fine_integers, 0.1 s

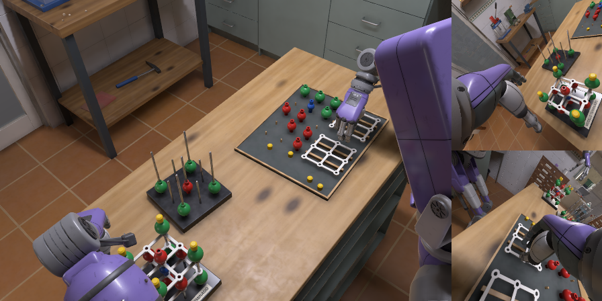R 263 -532 76, 1 5 -100, 31 95 5, 17, tips 15 31 124, 23 63 126, 6 63 125, -10 40 66. L 645 132 277, 0 0 -100, -62 79 0, 96, tips 15 12 123, 21 -106 124, 4 -106 125, -13 -107 122. Base. Camera 246 419 978, 28 -63 -73, -93 -35 -6
26339,-53192,7575,4983,30972,798,1738,1478,3051,12418,2333,6311,12554,630,6269,12533,-1028,4048,6624,64473,13171,27689,-10247,29689,6,9600,1507,1202,12308,2108,-10567,12423,399,-10620,12530,-1252,-10690,12154,0,0,0

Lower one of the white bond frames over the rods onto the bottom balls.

26418,-53129,5375,4953,30909,724,1761,1532,3066,12357,2332,6320,12557,629,6285,12540,-1030,4047,6634,64477,13186,27660,-10248,29691,8,9600,1507,1202,12308,2108,-10567,12423,399,-10620,12530,-1252,-10691,12154,-2,1,0
